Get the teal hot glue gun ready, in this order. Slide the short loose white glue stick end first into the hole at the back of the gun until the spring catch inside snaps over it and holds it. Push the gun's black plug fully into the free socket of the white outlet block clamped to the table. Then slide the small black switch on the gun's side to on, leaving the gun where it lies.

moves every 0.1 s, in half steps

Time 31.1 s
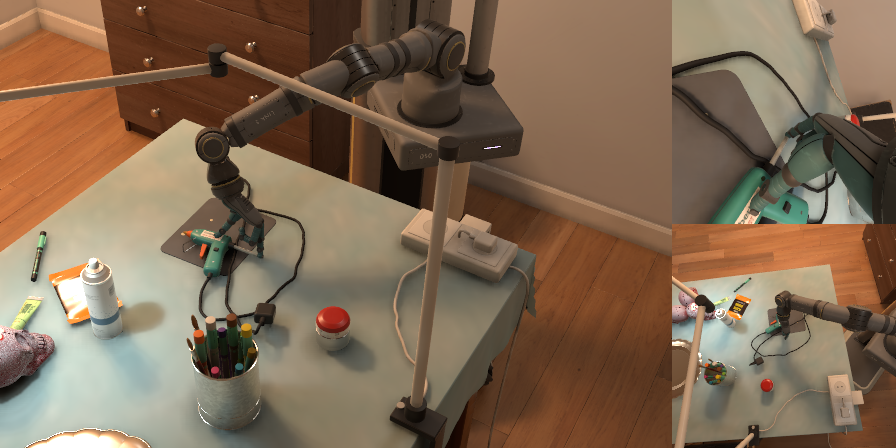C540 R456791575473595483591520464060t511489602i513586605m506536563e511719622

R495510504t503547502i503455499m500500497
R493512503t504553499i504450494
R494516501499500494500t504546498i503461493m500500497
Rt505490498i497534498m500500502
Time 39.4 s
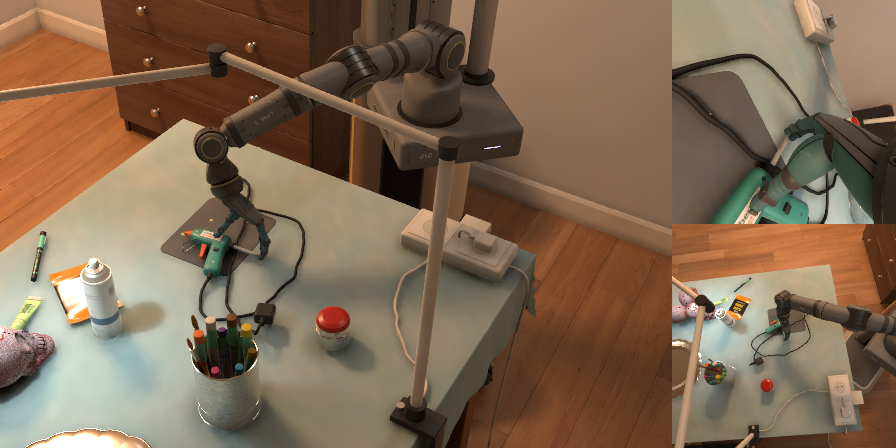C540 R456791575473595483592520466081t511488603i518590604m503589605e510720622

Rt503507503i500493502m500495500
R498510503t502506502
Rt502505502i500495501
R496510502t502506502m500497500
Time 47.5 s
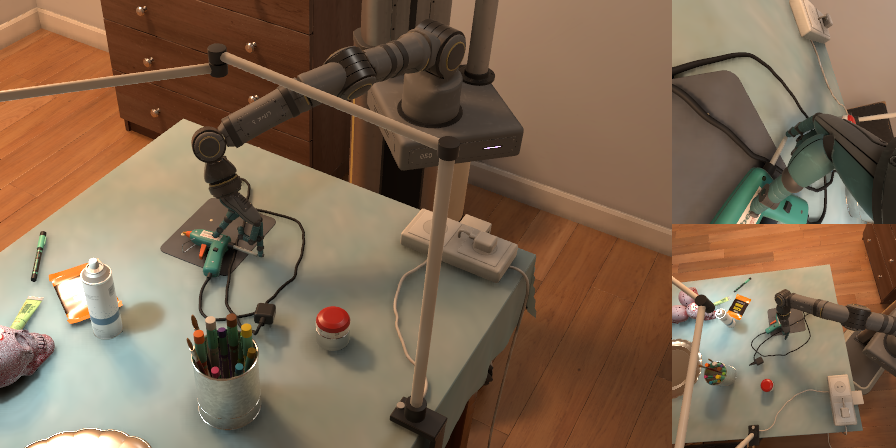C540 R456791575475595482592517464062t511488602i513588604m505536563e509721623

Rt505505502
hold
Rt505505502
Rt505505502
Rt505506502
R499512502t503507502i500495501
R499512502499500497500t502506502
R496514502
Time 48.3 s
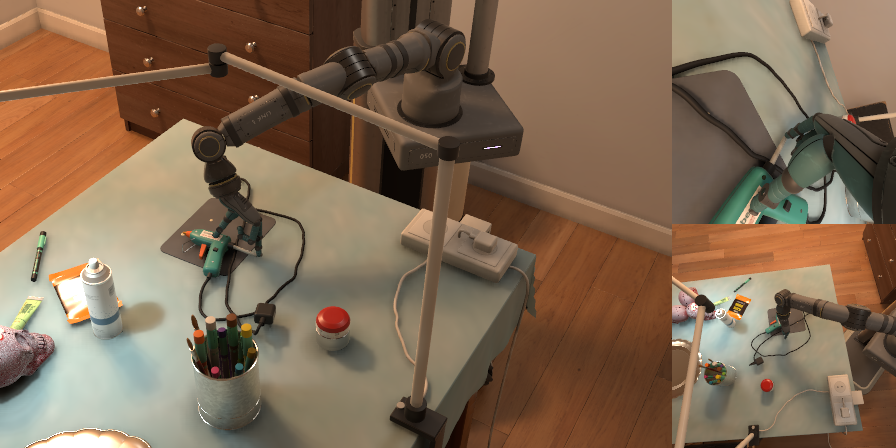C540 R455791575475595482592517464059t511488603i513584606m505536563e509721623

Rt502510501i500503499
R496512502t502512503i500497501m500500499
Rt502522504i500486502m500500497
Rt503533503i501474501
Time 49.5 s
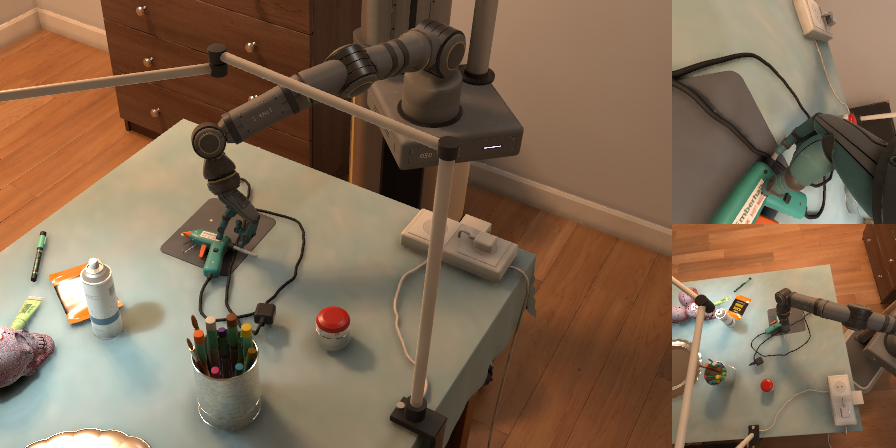C540 R454790576472594482591520464026t507506605i514552606m505536555e510720623

Rm500501498
Rt506521498i500502500
Rt504491498i498528499m500500509
Rt505489498i499528499
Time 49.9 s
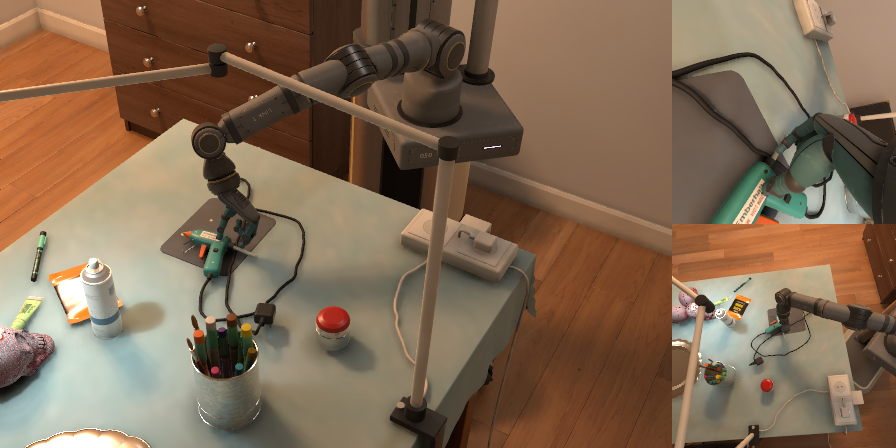C540 R454790576472594482591520464027t507506605i514554606m505537553e510720623

Rt506490498
Rt507495499
R499514502t508499499
Rt510502500
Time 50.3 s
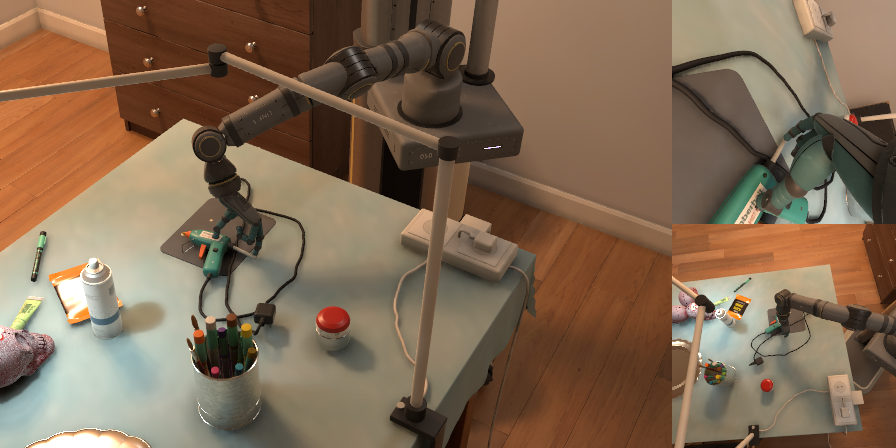C540 R455791575473595482591519464053t508492602i513580605m505537562e510720623

Rt511504501
Rt510505501
R502514504t510506501
Rt511502503i500506501
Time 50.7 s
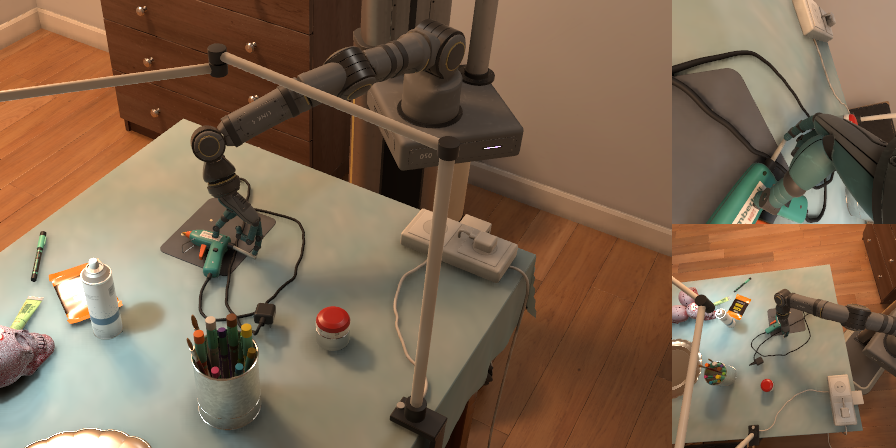C540 R454791575473595482591519465053t510493602i513580604m505537562e509721623

R505514503t511498502i500509499
R503510502t512499501i500507499
R503504499t511500500
R503496499499502494500t511501500
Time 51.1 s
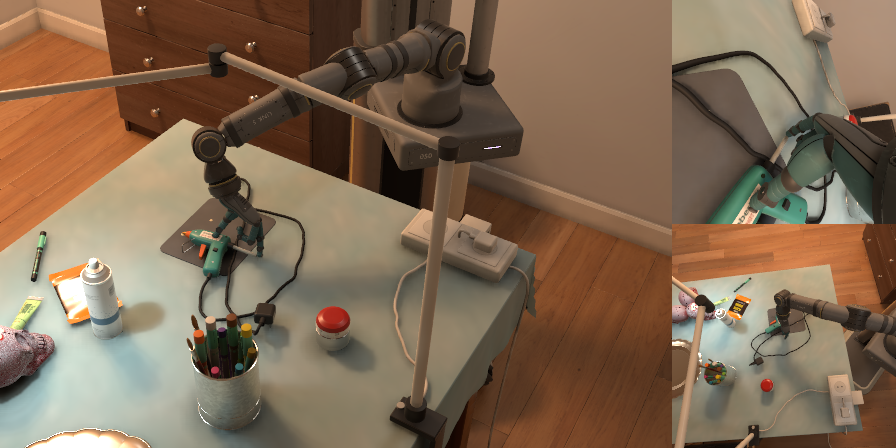C540 R455791574474595482592519465061t513489603i513589604m505537562e510721623

R502488501
R504476505
R505464511t504503501
R507454514t497501501
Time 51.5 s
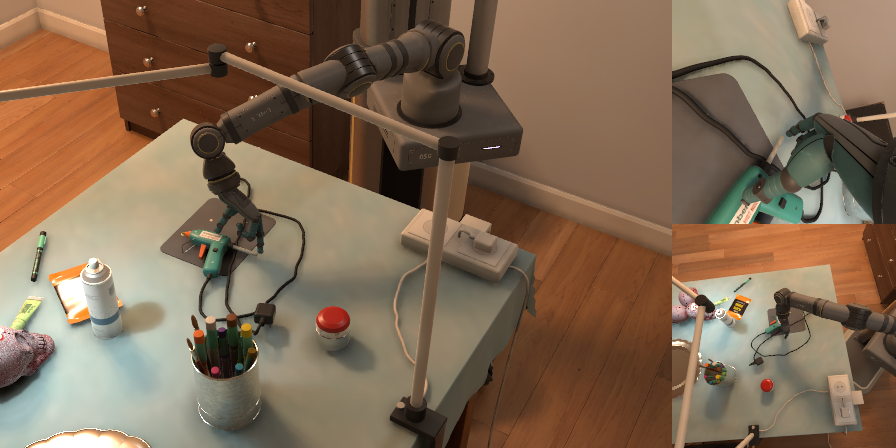C540 R455788575475595482592517464060t522490603i513589604m505537562e510718623

R507454512t493499500
R506462509t492499500
R502476504
Rt497499500
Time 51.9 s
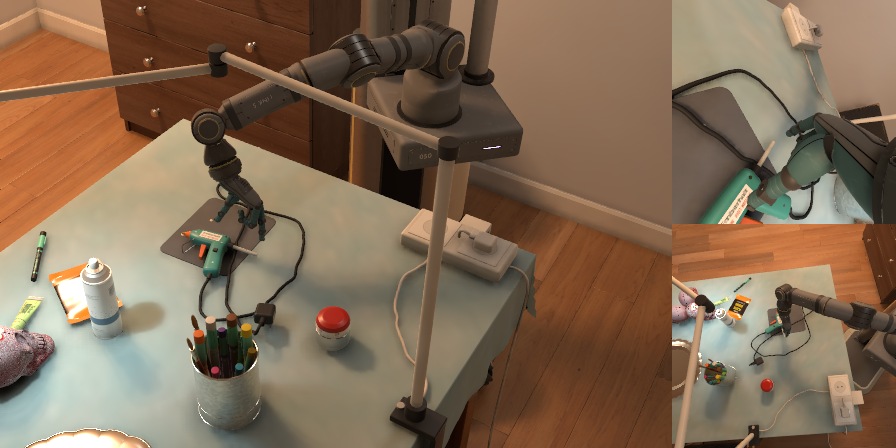C540 R456782577475595481592517464061t514490603i513589604m505537562e512713623

Rt498500500
hold
hold
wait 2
R502516494501500503500
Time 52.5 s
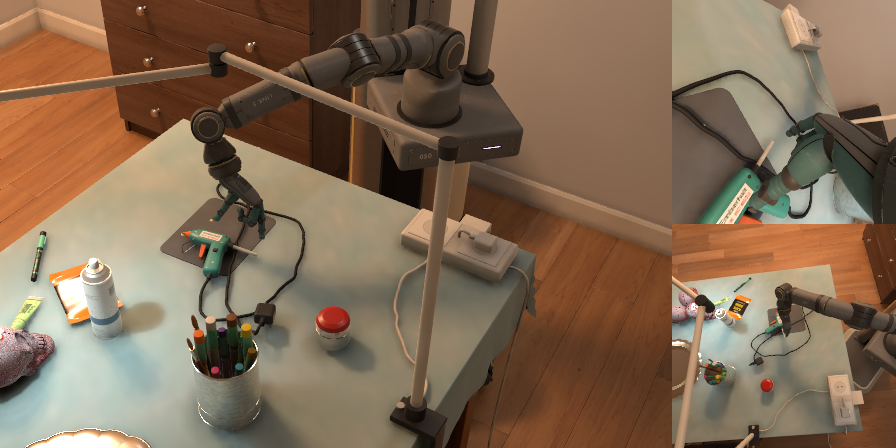C540 R456781577476595482592517464061t513490603i513589604m505537562e512713623

R501530488503500507500
R500542483504498508500
R498544482504498508500
R499538487
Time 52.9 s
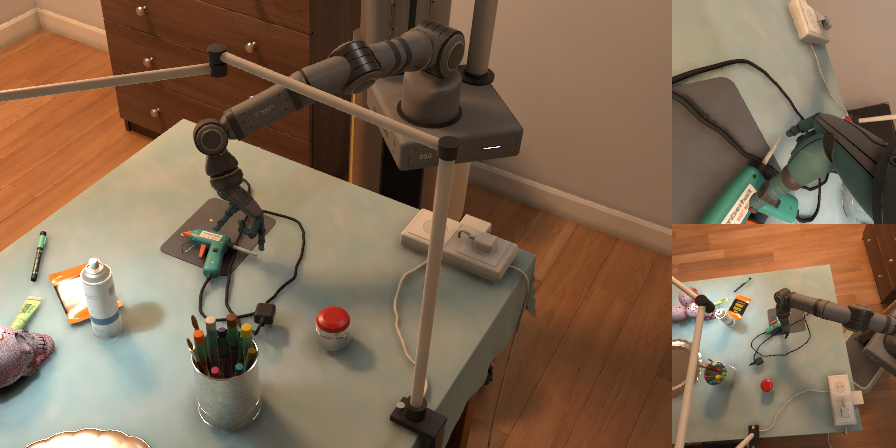C540 R456788575472595483591521465061t513490603i513589604m505537562e512716622

R497528493
R498520499498500499500
R496516502
R498516503496500495500
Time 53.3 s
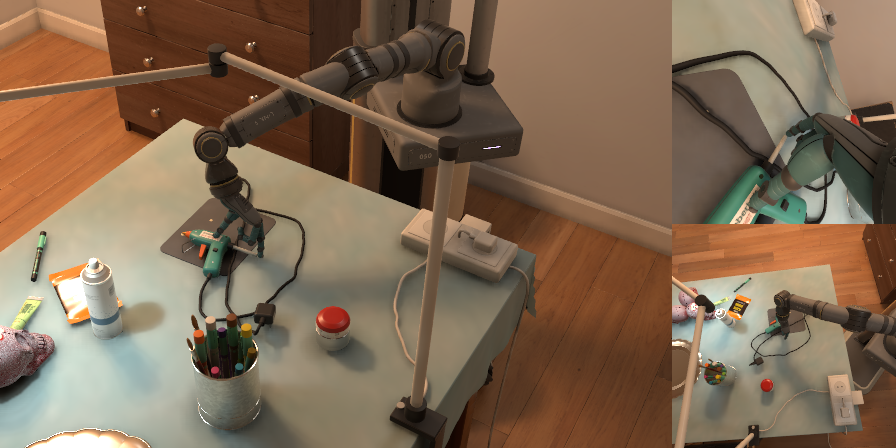C540 R455791574472595483591521465061t512489603i513589604m505537562e511719622

R498514506497500493500
R499512504
Rt503501501
R496510502t504502501
R493510503
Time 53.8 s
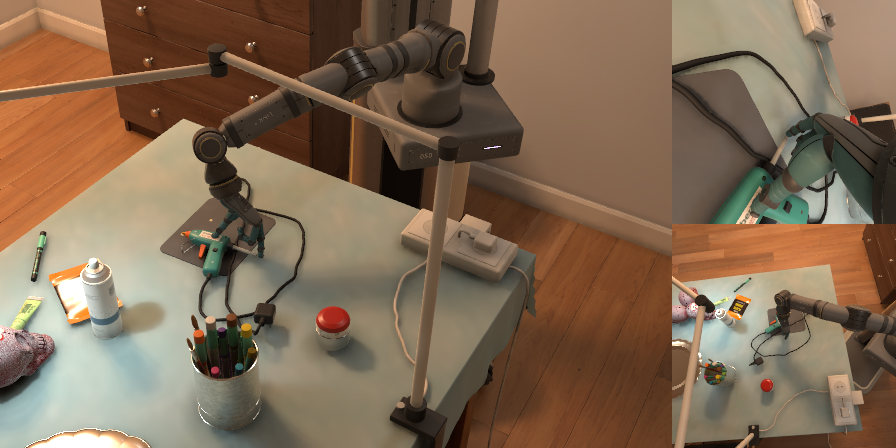C540 R455791575473595482592519465063t510488602i513589604m505537562e510721623

R492510504t505503501
hold
R495510504498500492500t506502501
R495510504497500491500
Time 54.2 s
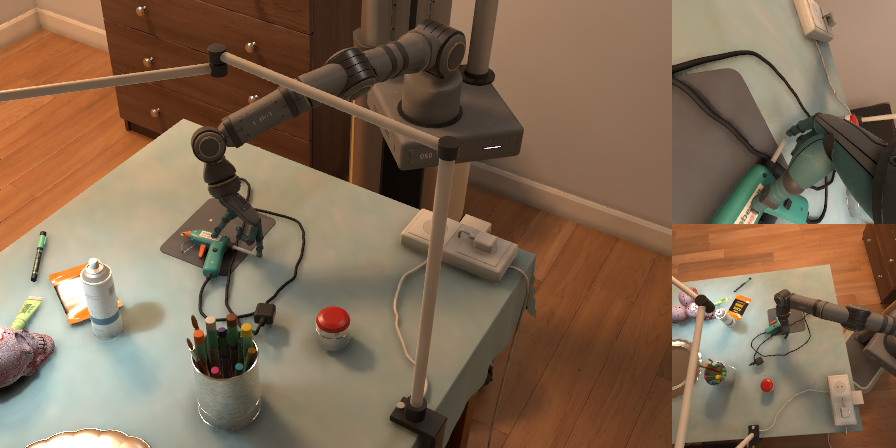C540 R455791575473595482592519465061t511490603i513589604m505537562e509721623

R495508504496500488500t506501501
R495508504496500488500t507501501
hold
hold
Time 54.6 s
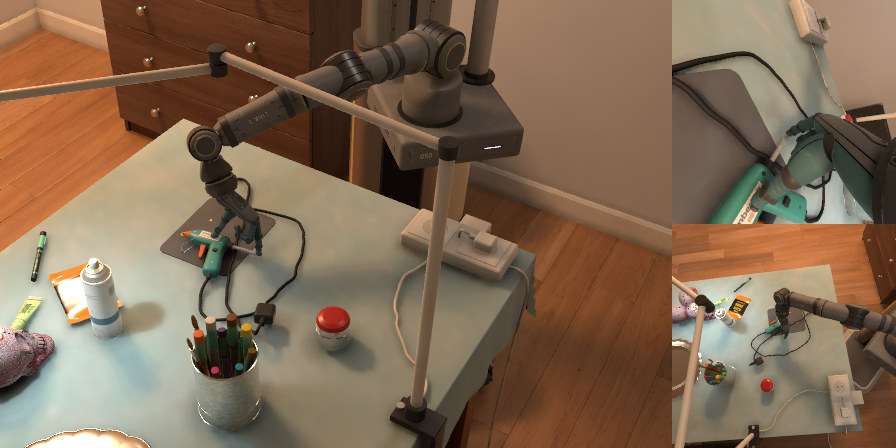C540 R454790575477595481592516465059t512491604i513590603m505537562e507724625

Rt506499500
hold
Rt507498499i500498500
hold
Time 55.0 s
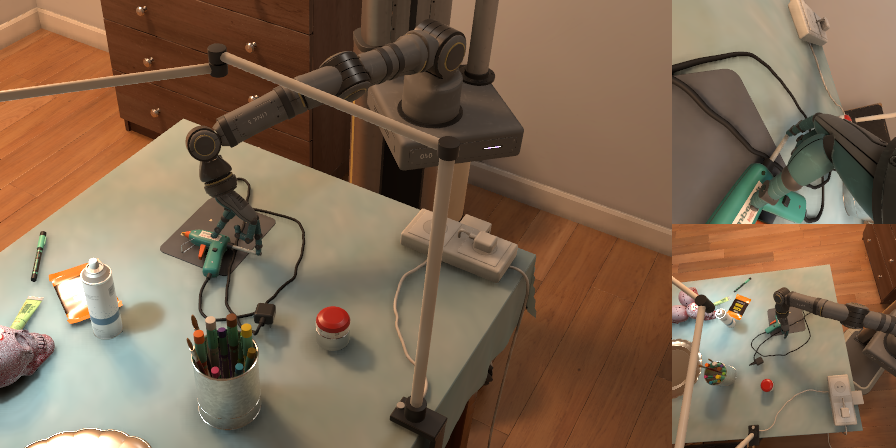C540 R454790575477595480592515465060t512491604i513589603m505537562e507725626

Rt507498499
Rt507498500
Rt507499500i500497501
Ri500495502
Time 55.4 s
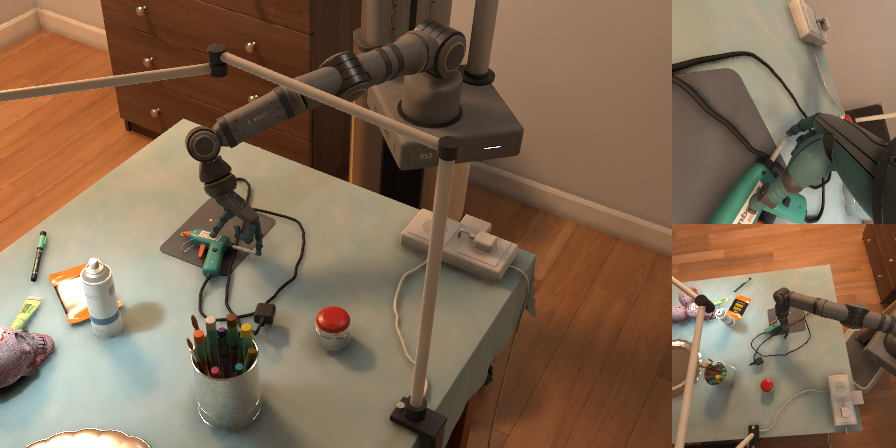C540 R454791575477595480592515465062t513488603i513589603m505537562e507725626

Rt506501500i500493502
Rt506501500i500492502
Ri500491502
Rt506502500i500490502
Rt507503501i501489503
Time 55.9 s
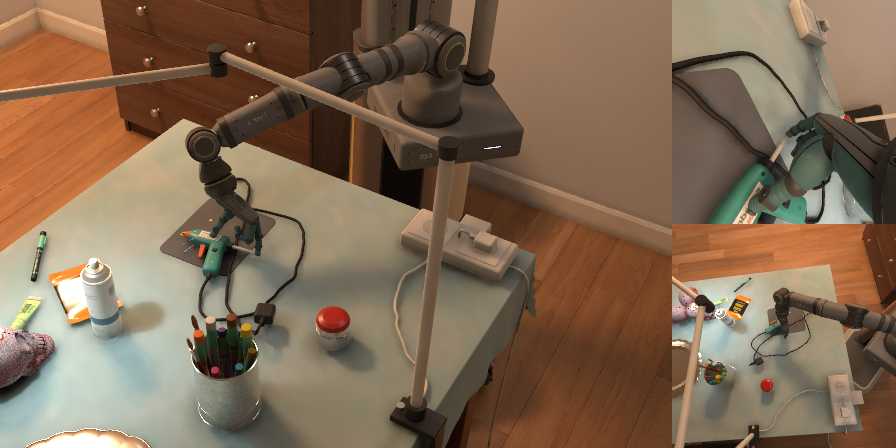C540 R454791574478595480593514465062t513487602i513586604m505537562e507725626

Ri500488503
Rt506505501i500488503
Rt507507501
Rt506508502i501490502
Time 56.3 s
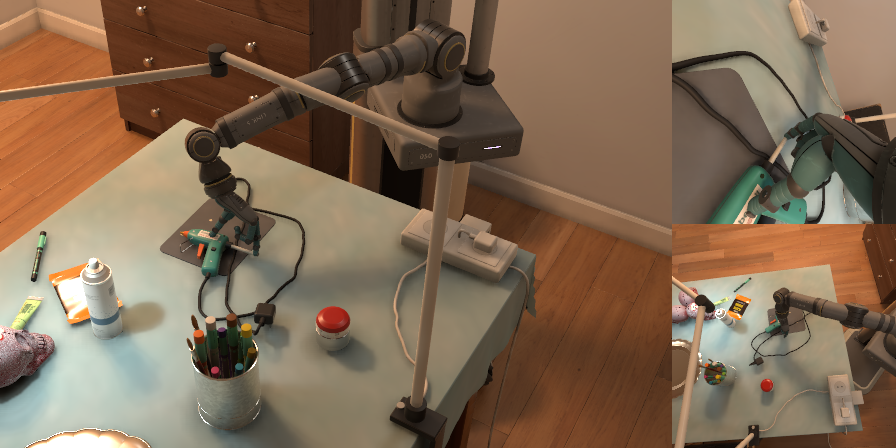C540 R454791575478595480593514465062t513486601i513583605m505537562e506726626

Rt502509502
Rt504508502
Rt500508502
Ri500491501
Rt504513505i500491502
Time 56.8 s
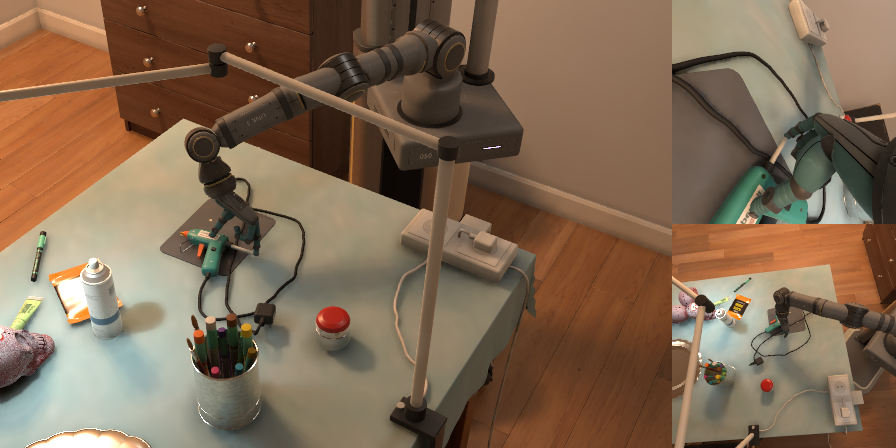C540 R454791575478596480593514465061t511487600i513584605m505537562e506726626

R499508504t504515506
R499510504501500498500t502517505
Rt502518504i500489502
R501512503503500499500t506519503
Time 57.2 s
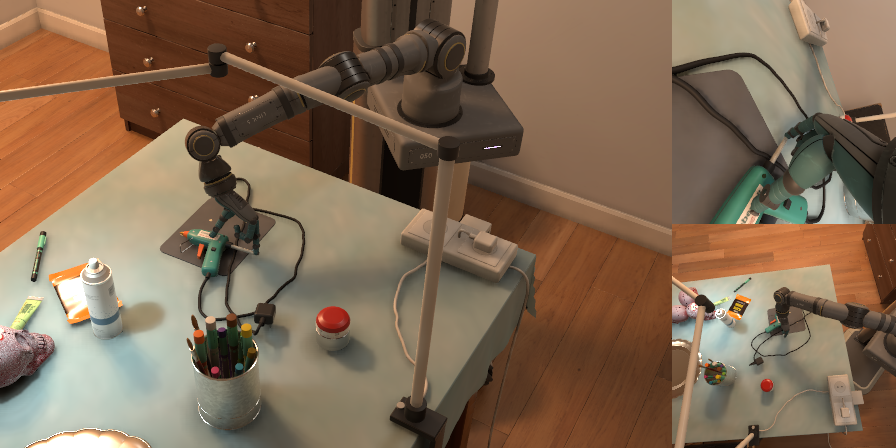C540 R454791575477595480592515465060t510489603i513585605m505537562e507725626

Rt506520503i500488502
R502514501500500500500t506522503i500487502
Rt506522502i500485502
R502516501499500497500t507522502i501485502
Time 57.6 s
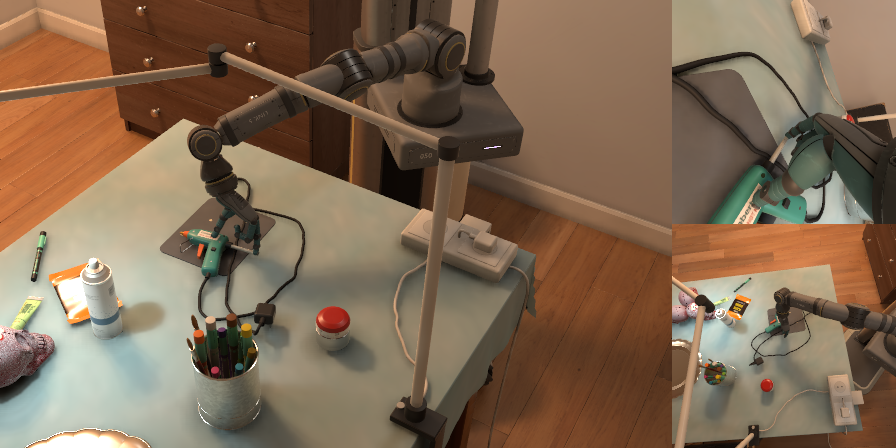C540 R454790575475595481592517465055t511494604i512585605m505537562e508723625

R502516501t506521502i501484502
Rt506521501
Rt506520501i501484501
Ri501484501
